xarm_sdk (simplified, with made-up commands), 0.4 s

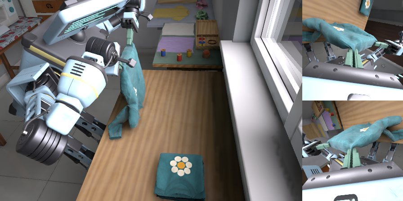R 341 -118 336, -1 72 -69, -1 -69 -72, 4. L 342 78 339, -2 -72 -69, -1 -69 72, 4. Base. Camera 605 -885 798, -15 76 -63, 99 14 -6
right.set_servo_cartesian([341.3, -117.9, 336.5, -133.8, 0.9, 0.2])
right.set_gripper_position(29)
left.set_servo_cartesian([341.8, 78.0, 339.4, 133.7, 0.4, -1.1])
left.set_gripper_position(28)
base.move(0.0, 0.0, 0.0)

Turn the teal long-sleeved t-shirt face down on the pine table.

right.set_servo_cartesian([322.6, -116.1, 349.7, -133.5, 8.6, 3.7])
right.set_gripper_position(8)
left.set_servo_cartesian([323.4, 80.4, 352.9, 133.3, 8.1, -4.3])
left.set_gripper_position(7)
base.move(-0.2, 0.0, 0.0)
